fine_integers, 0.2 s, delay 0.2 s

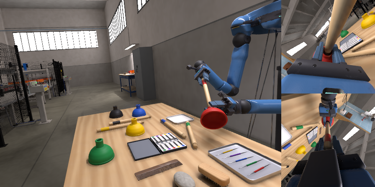R 510 -81 243, 46 79 -41, -37 59 72, 31. L 623 106 145, 98 9 17, 19 -54 -82, 31. Base. Camera 1138 746 367, -27 -95 -16, -95 28 -9
50986,-8052,24325,-1552,22174,11878,3103,62253,10551,14492,-14787,7068,-16661,3113,0,0,0

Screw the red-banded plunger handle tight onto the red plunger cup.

50931,-8067,24300,-2025,22111,11660,3,62240,10551,14505,-14788,7060,-16668,34,-4,1,0
